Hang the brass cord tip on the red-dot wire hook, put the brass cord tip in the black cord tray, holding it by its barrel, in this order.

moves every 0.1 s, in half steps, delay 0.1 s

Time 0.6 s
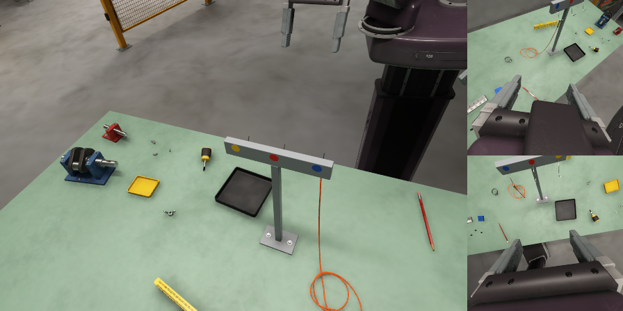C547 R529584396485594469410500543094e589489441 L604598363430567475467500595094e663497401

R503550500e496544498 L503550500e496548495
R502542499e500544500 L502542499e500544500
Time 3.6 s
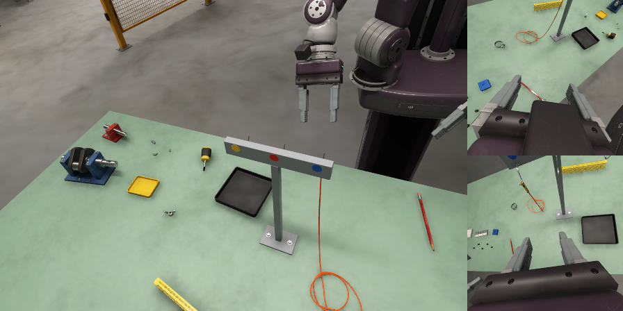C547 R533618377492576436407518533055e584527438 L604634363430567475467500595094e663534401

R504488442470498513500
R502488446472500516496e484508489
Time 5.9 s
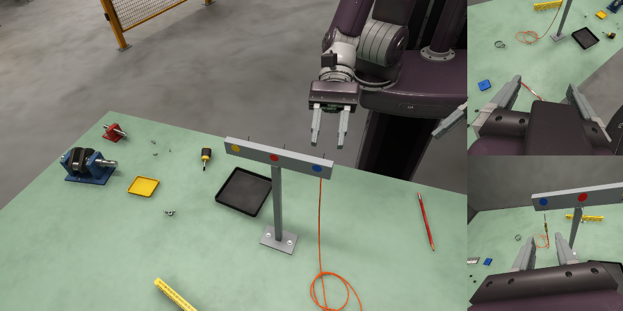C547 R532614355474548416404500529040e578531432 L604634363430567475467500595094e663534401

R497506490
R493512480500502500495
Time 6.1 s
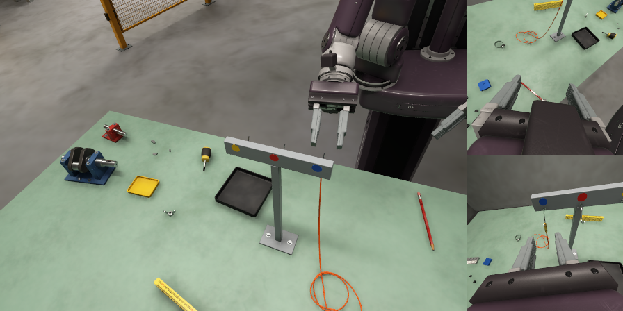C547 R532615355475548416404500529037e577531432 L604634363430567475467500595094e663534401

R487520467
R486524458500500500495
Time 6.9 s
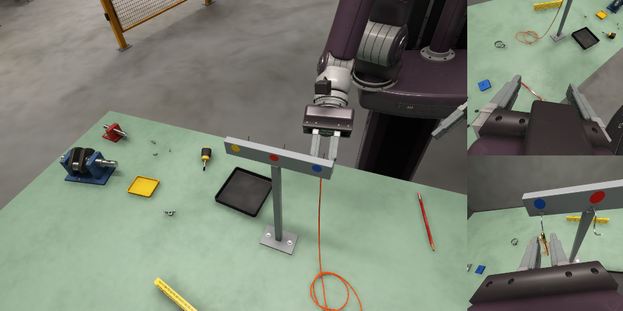C547 R528622344474549417404500530022e569535421 L604635363430567475467500595094e663534401

R503498500500500500492
hold
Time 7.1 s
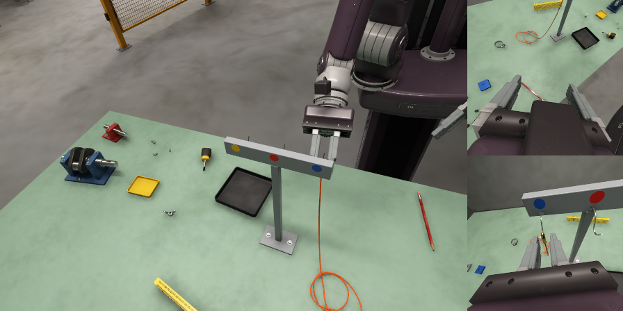C547 R528622344474549417404500530022e568535421 L604634363430567475467500595094e663534401

hold
R501498502500500500486
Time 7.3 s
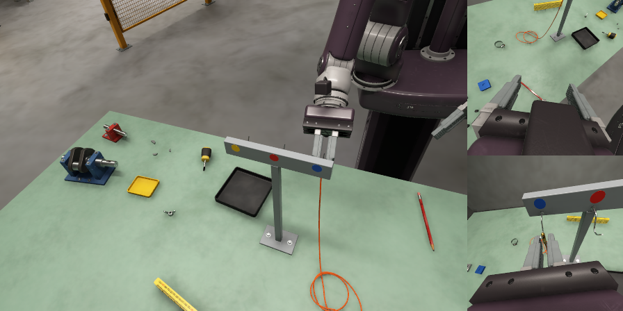C547 R528622344474549417404500530014e569535421 L604634363430567475467500595094e663534401

hold
hold
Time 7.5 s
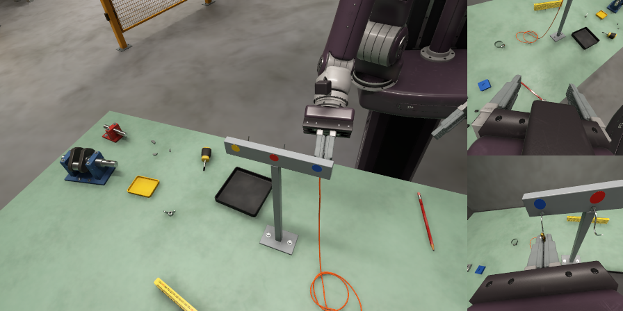C547 R528622344474549417404500530005e569535421 L604634363430567475467500595094e663534401

hold
hold
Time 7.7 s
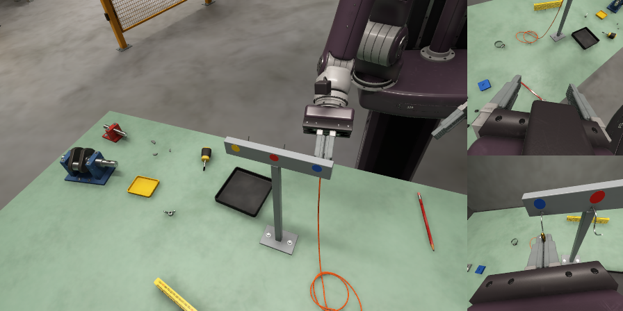C547 R528622344474549417404500530005e569535421 L604634363430567475467500595094e663534401

hold
hold
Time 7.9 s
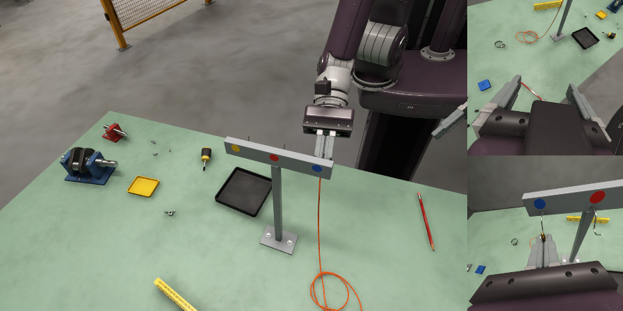C547 R528622344474549417404500530005e569535421 L604634363430567475467500595094e663534401

R501498502503500498500
R502496503508500497500
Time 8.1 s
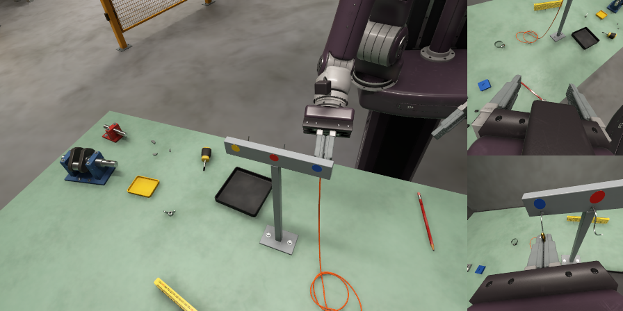C547 R528622344474549417404500530005e569535421 L604634363430567475467500595094e663534401

R505496506517500492500
R506496508526500488500
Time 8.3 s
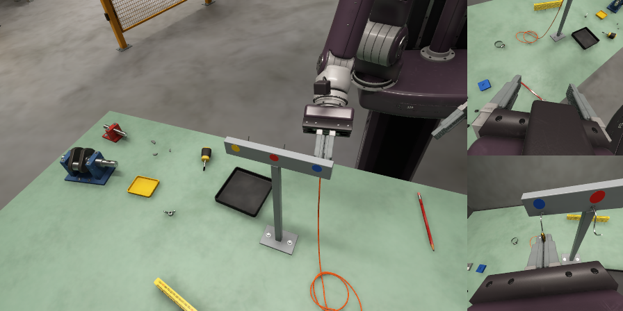C547 R528622344475551417404501530005e569535422 L604634363430567475467500595094e663534401

R504496509527500489500
R502496509523500490500
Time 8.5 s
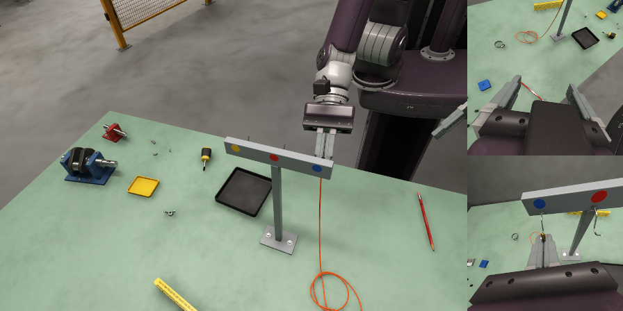C547 R528621345477557421404502530005e571532423 L604634363430567475467500595094e663534401

R502496506521500491500
R502496506518500491500
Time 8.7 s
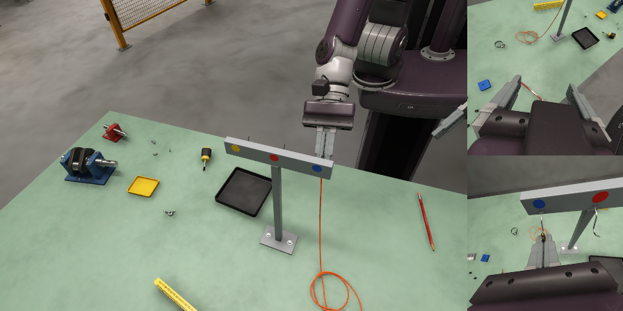C547 R529621345479565427405503530005e571531423 L604634363430567475467500595094e663534401

R504498505518500491500
R504496505518500491500
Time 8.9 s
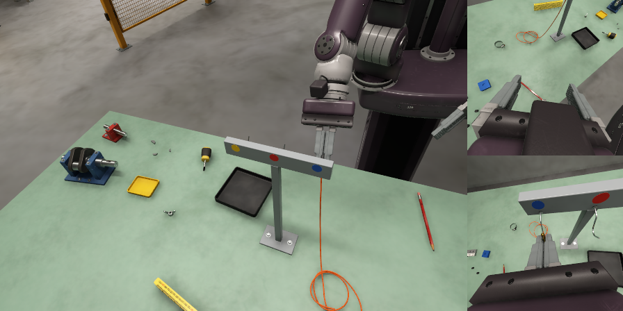C547 R529621346482571432405504530005e571529423 L604634363430567475467500595094e663534401

R504496505520500493500
R503496508518500491500
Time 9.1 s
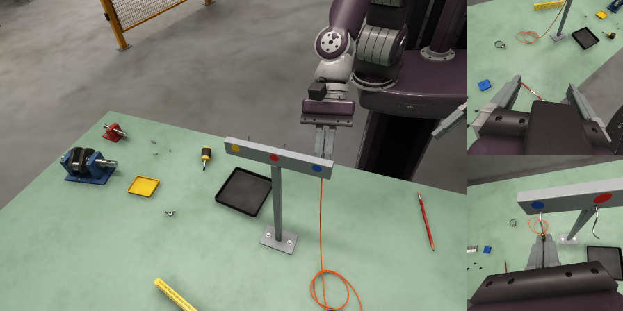C547 R529621346485577439405505530005e571529422 L604634363430567475467500595094e663534401

R504496509522500489500
R504496509524502489500
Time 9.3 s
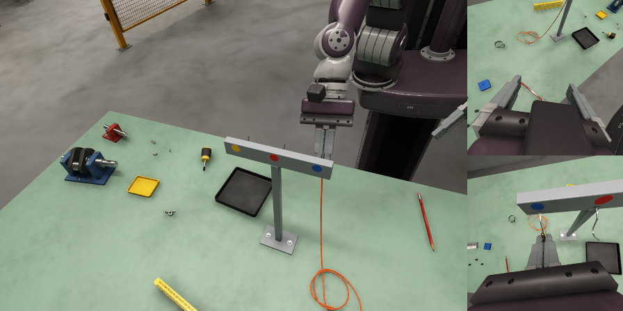C547 R529620347487581443405506530005e571529422 L604635363430567475467500595094e663534401

R503494510520502493500
R503492510514500495500
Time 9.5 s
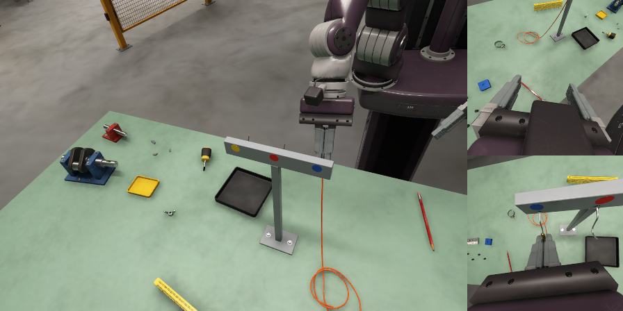C547 R530620348491587451405508531005e570529421 L604634363430567475467500595094e663534401

R503488510506500498500
R503486510
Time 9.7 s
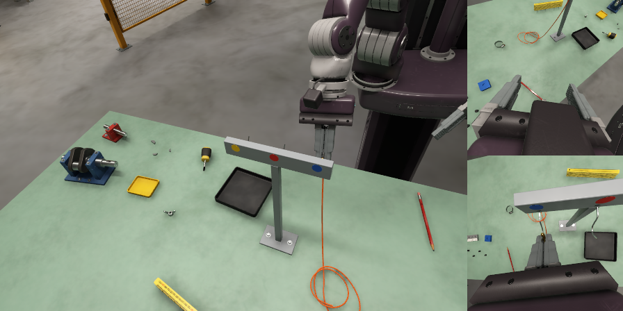C547 R530620348492589455405508531005e570529420 L604635363430567475467500595094e663534401

R503484510
R504482512
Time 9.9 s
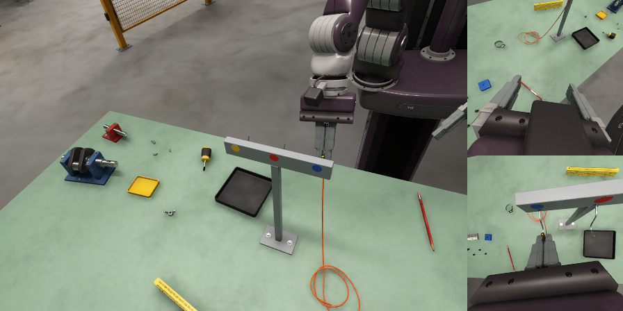C547 R530618349493590457405508531005e571529421 L604635363430567475467500595094e663534401

R504480512
R504478515
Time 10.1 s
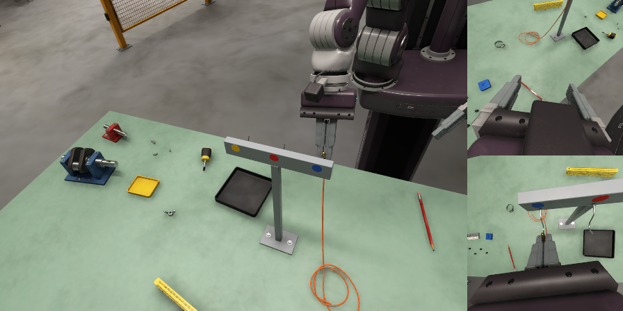C547 R531617350493590456405508531005e572528422 L604635363430567475467500595094e663534401

R497476520
R487478525
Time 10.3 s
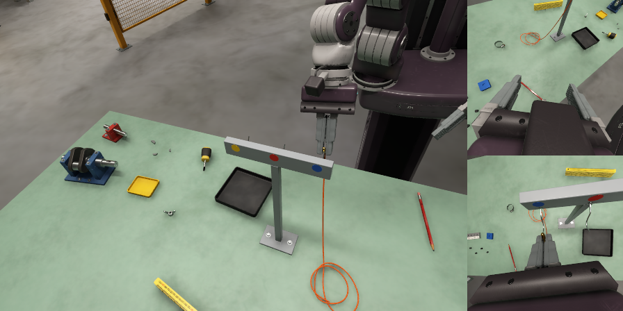C547 R531614351492590456405508532005e573528424 L604635363430567475467500595094e663534401

R463484531
R445494534
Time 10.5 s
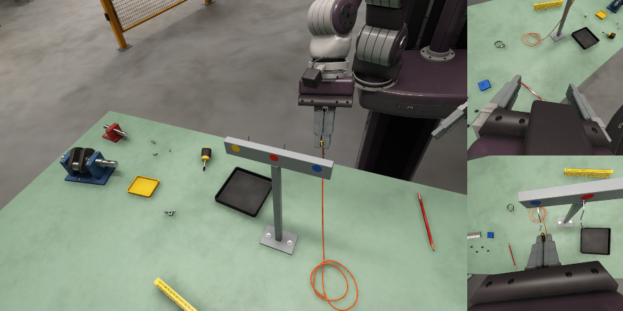C547 R529612354493590456405508532005e574527426 L604634363430567475467500595094e663534401

R440500533
R442504529
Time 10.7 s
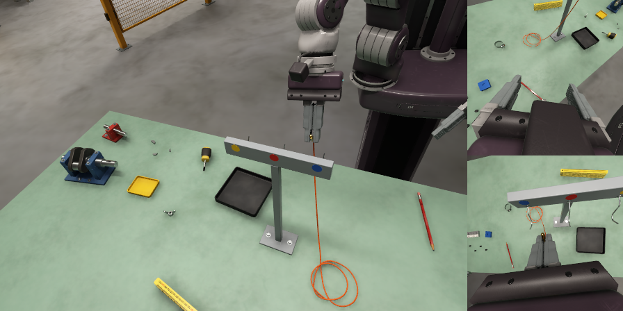C547 R524611357493590456405508531005e572528426 L604634363429566475467500595094e663534401

R458510517
R475512507
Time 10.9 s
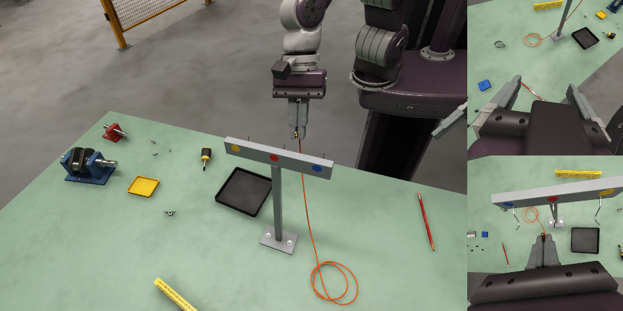C547 R519611360493590456405508531005e569528426 L604634363429567475467500595094e663534401

R490510500
R499506498
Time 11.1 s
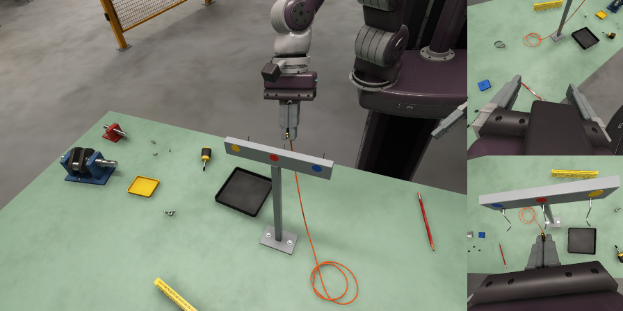C547 R514613361493590456405508531005e567529425 L604634363430567475467500595094e663534401

R502504499
hold
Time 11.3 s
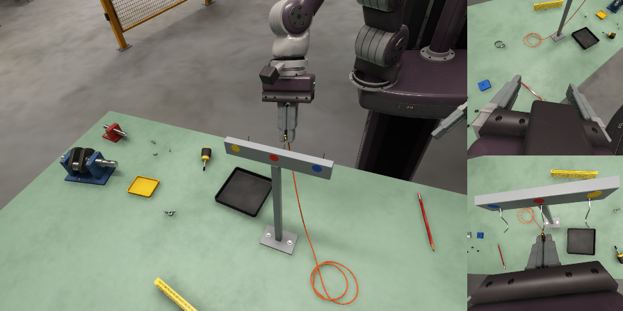C547 R513614361493590456405508532005e566529424 L604635363430567475467500595094e663534401

hold
hold
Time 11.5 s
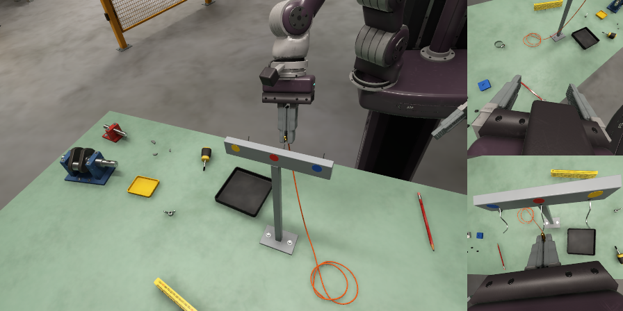C547 R513614361493590456405508532005e566529424 L604635363430567475467500595094e663534401

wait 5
R503500498
R504502495
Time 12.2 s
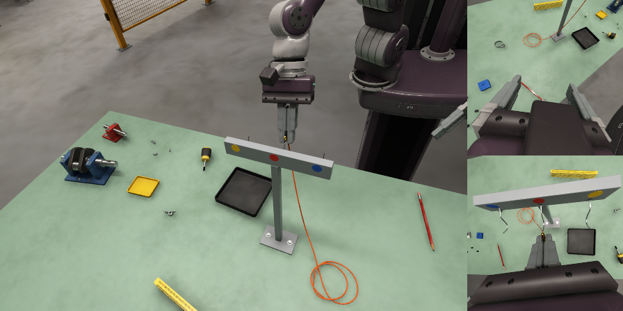C547 R513614361493590456405508532005e566529424 L604635363430567475467500595094e663534401

R502504493
R501504494
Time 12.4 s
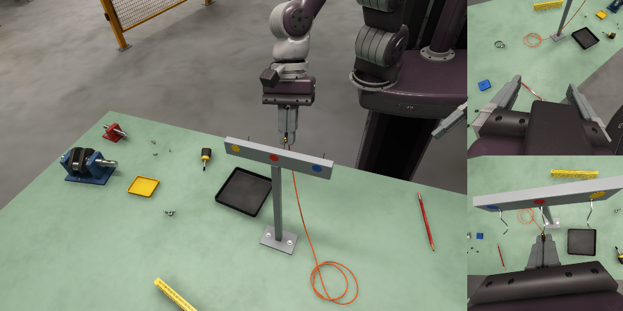C547 R513615360493590456405508532005e566529424 L604634363430567475467500595094e663534401

R499504496
R500504497
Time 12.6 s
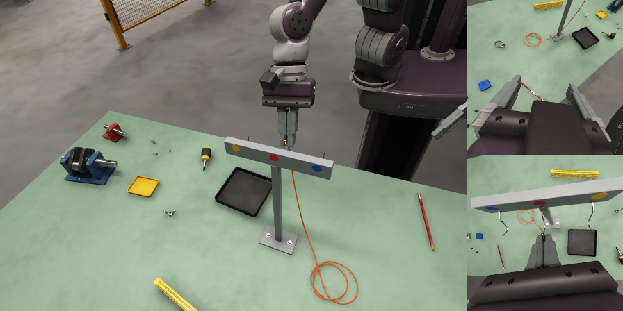C547 R513616359493590456405508532005e565530423 L604635363430567475467500595094e663534401

R500504497
R500506497
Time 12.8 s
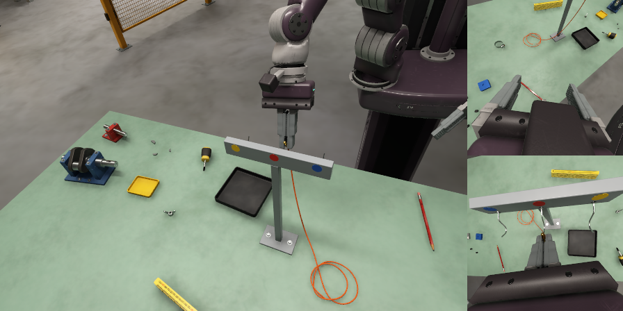C547 R513617359493590456405508532005e565530422 L604635363430567475467500595094e663534401

R500506497
R499508496
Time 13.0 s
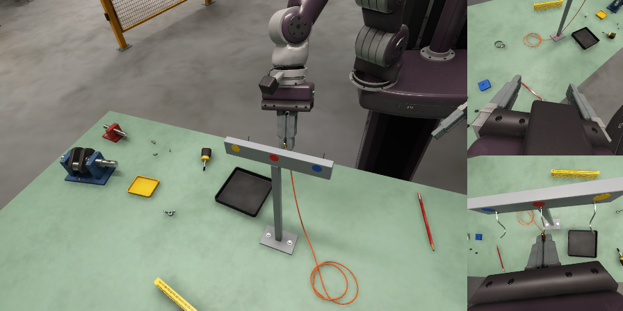C547 R513617358493590456405508532005e564530422 L604634363430567475467500595094e663534401

R499508496
R499506496
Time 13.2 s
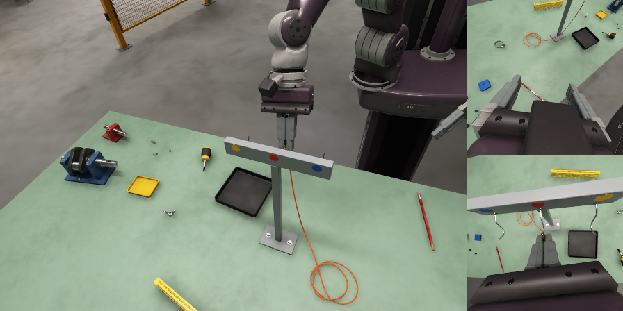C547 R512618358493590456405508532005e563530421 L604634363430567475467500595094e663534401

R500506497497500502500
R500504497492500503500
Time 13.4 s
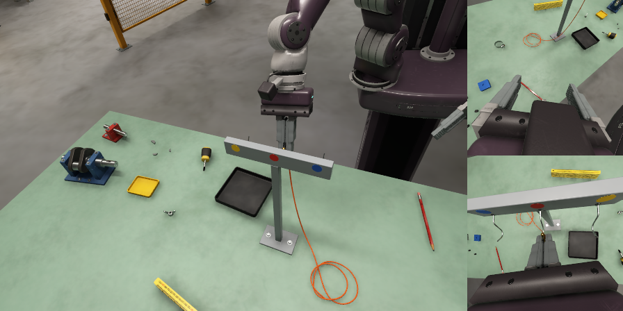C547 R512619357493590456405508532005e563531421 L604635363430567475467500595094e663534401

R501502494485500507500
R500502493477500510500
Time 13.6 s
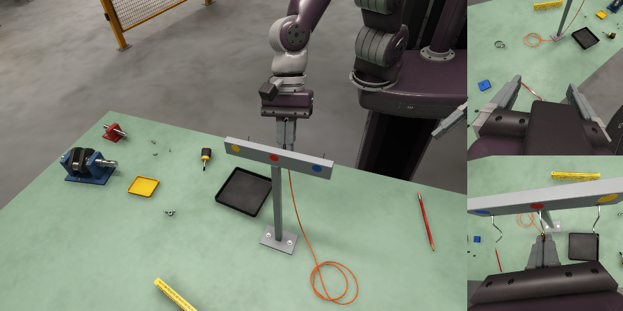C547 R512620357492589454405507531005e562531421 L604635363430567475467500595094e663534401

R500502493471500515500
R501502492467498515500
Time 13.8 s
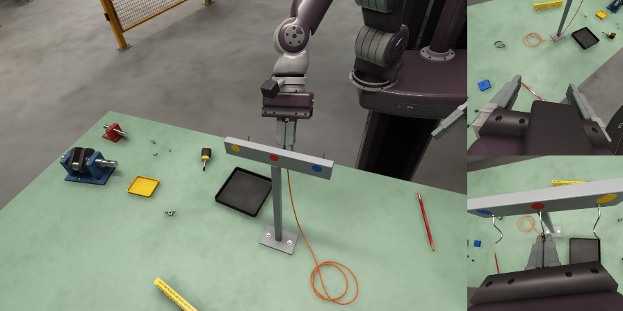C547 R511621355488583445405506531005e563531421 L604635363430567475467500595094e663534401

R501502492467498515500
R500500490465500517500
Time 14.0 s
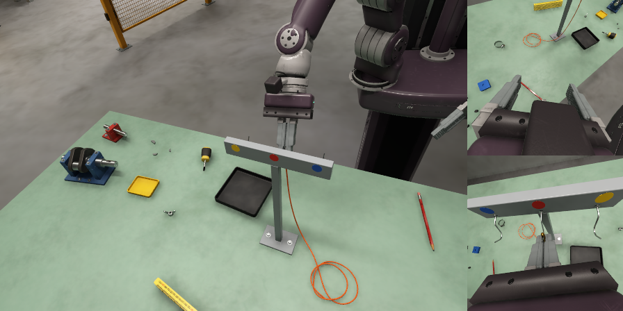C547 R511621355484574435405505530005e563530423 L604634363430567475467500595094e663534401

R500500490467500515500
R500498493469500516500
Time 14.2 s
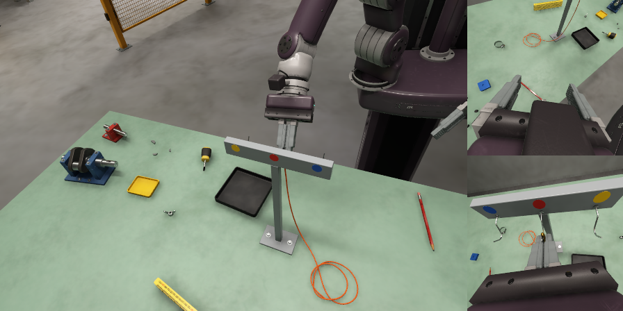C547 R510621354480567429405503530005e562531423 L604634363430567475467500595094e663534401

R501500494478498511500
R502500496488500507500
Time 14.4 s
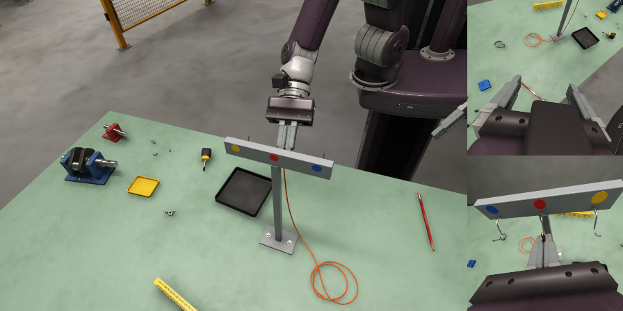C547 R510621353476556421405501530005e559532422 L604634363430567475467500595094e663534401

R502498499494500502500
hold
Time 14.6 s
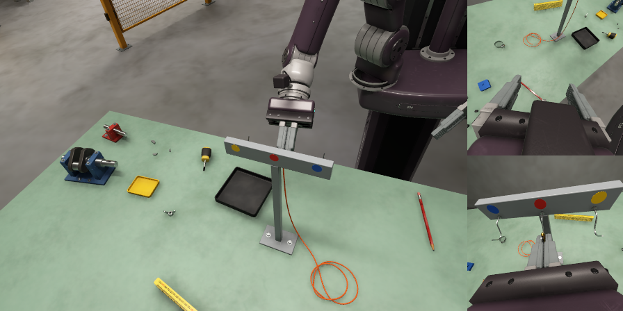C547 R510622353475553419405500530005e558533422 L604634363430567475467500595094e663534401

hold
R503498500
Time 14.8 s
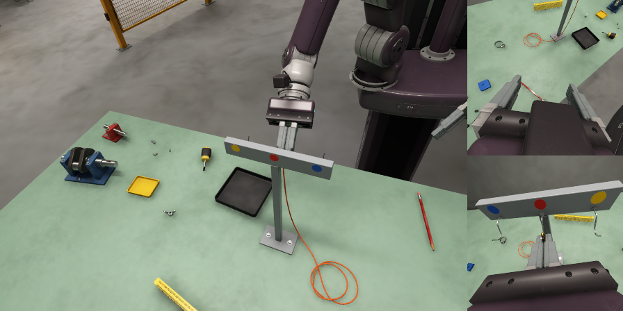C547 R510621353475552419405500530005e558534422 L604635363430567475467500595094e663534401

R503498500500500500519
hold
hold
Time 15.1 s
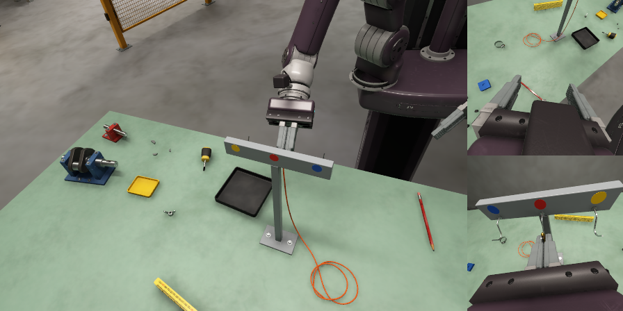C547 R510621353475553419405500530007e558534422 L604634363430567475467500595094e663534401

hold
R502498503500500500512
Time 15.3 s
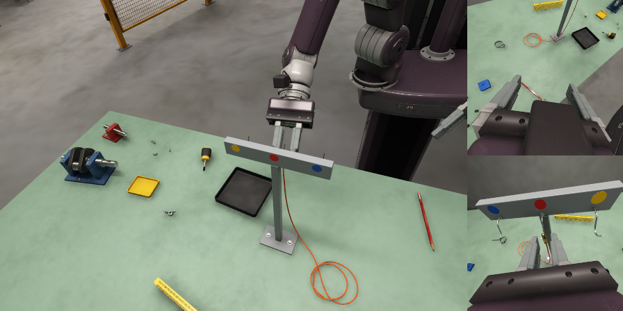C547 R510621353475553419405500530024e558534422 L604634363430567475467500595094e663534401

R504492509
R509486518500500500504
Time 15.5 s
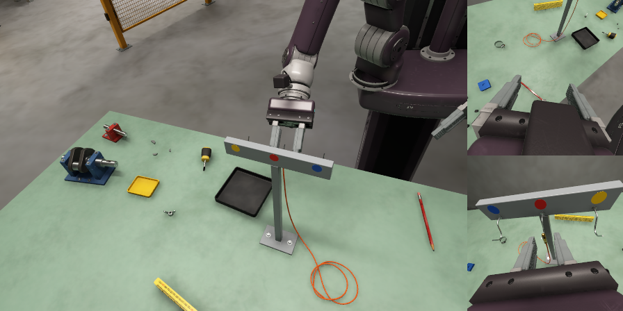C547 R510621353475553419405500530036e558533422 L604635363430567475467500595094e663534401

R513478533
R517474542
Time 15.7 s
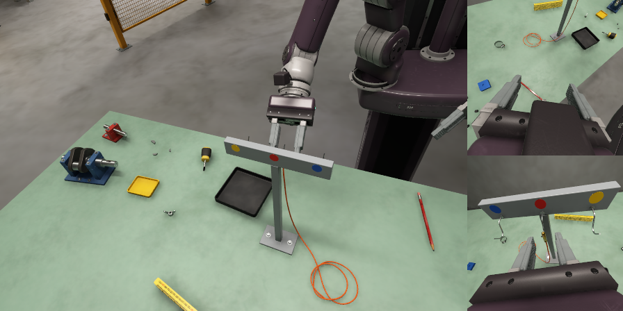C547 R510620354475553419405500530040e559533423 L604635363430567475467500595094e663534401

R516472541
R511478532
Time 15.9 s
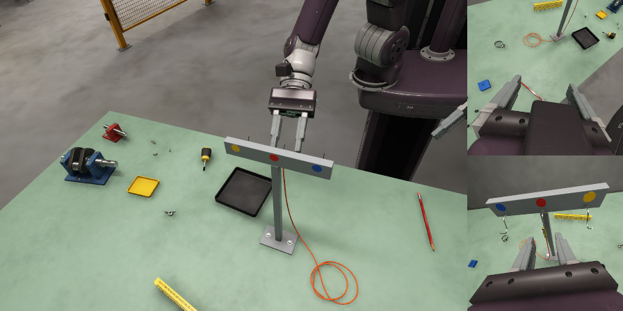C547 R512618359475553419405500530040e562531426 L604635363430567475467500595094e663534401

R507486520
R504492509
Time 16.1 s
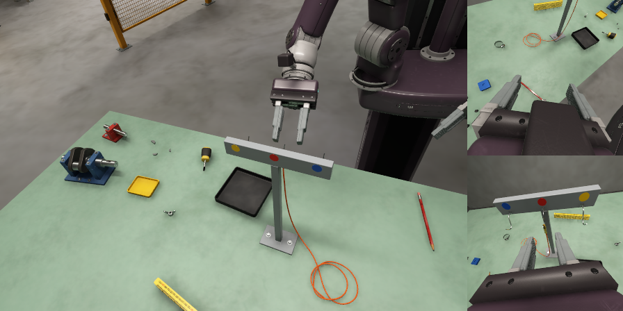C547 R513616362475552419405500530040e566530429 L604634363430567475467500595094e663534401

R502496503
hold
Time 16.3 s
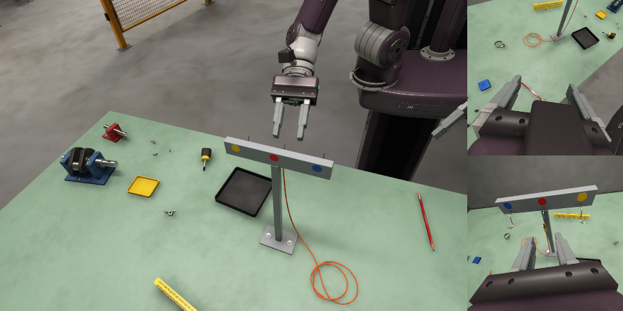C547 R513614364475552419405500530040e567529430 L604634363430567475467500595094e663534401

hold
hold
R498506491497500502497
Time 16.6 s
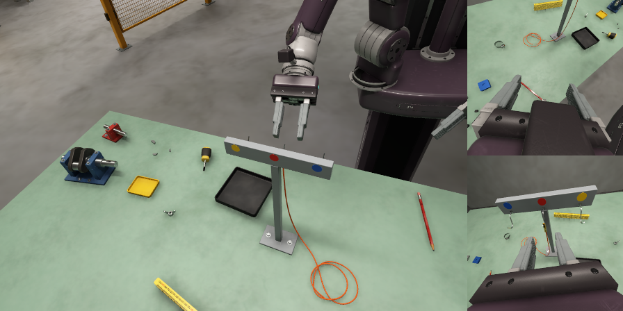C547 R513614364475553419405500530040e567529430 L604634363430567475467500595094e663534401

R494514479494500502492
R490522467494500502500
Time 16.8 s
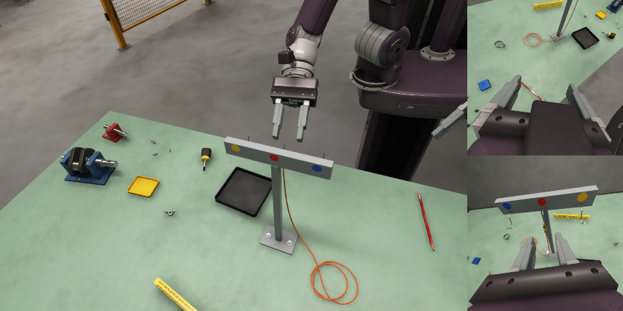C547 R513615363474551418405500530032e566530429 L604634363430567475467500595094e663534401

R487526460496500501495e464522469
R486524463e471524472
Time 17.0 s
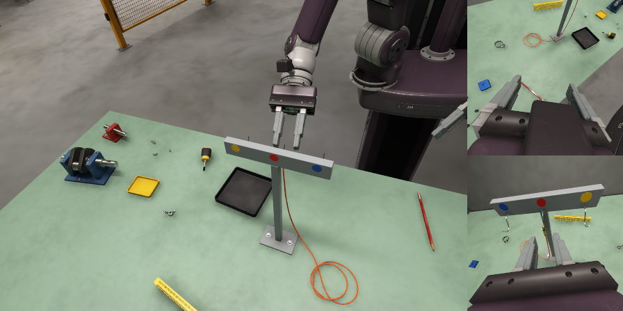C547 R511618359474550417405500530027e562531427 L604634363430567475467500595094e663534401

R491516472498500501495 Le498498497
R498508484
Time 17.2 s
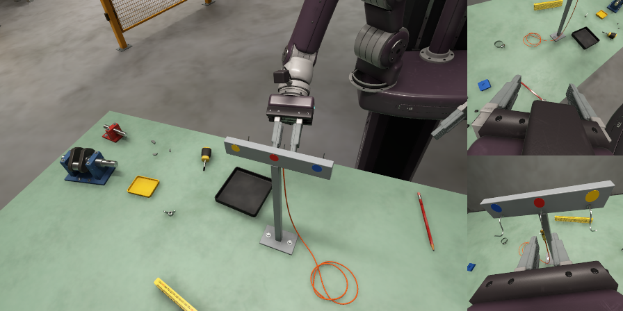C547 R510621354475549417404501529022e558534423 L604635363430567475467500595094e664535402

R500502493
hold
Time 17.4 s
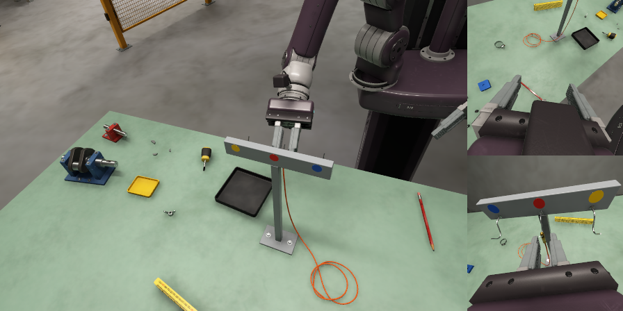C547 R509622353474549417404500530022e556534422 L604634363430567475467500595094e663534401

hold
R503498500498500501492
